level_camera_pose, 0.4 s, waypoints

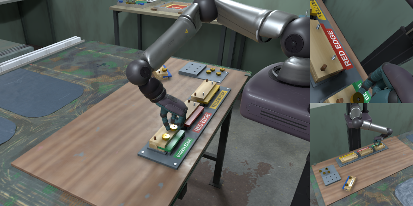R 70 544 789, 0 100 0, 100 0 4, 11, tips 15 29 124, 15 65 125, 6 45 63, -10 43 56, -22 42 51. Base. Camera 602, 1 50 87, 100 -1 0
R518636447500600500600500504011t500500500i500500500m500500500r500500500l500500500 B500500500

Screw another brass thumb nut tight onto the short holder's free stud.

R518634447500600500586500551018t500495500i501504500m500499501r500499501l500500501
